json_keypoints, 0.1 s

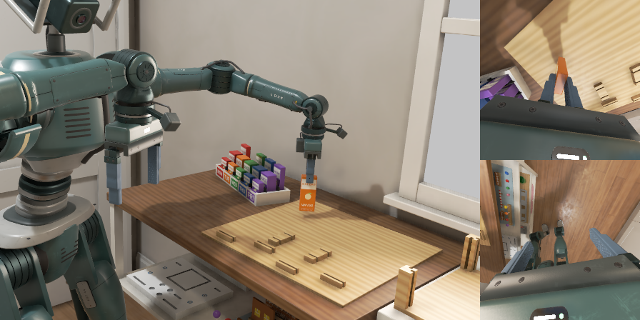R 365 -202 303, 0 0 -100, 0 -100 0, 110. L 490 508 134, 0 1 -100, 33 -95 -1, 18. Base. Camera 893 -1001 647, -37 88 -29, 92 39 4
{"right": {"points": [364.7, -201.8, 423.2, 364.7, -136.8, 303.2, 364.7, -266.8, 303.2]}, "left": {"points": [489.9, 506.9, 254.2, 496.6, 489.7, 134.1, 484.1, 526.1, 134.3]}, "base": [0.0, 0.0, 0.000]}

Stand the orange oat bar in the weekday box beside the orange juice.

{"right": {"points": [364.4, -201.9, 423.3, 364.5, -136.9, 303.3, 364.5, -266.9, 303.3]}, "left": {"points": [487.9, 507.7, 298.2, 494.3, 491.1, 178.1, 482.2, 526.2, 178.3]}, "base": [0.0, 0.1, 0.000]}
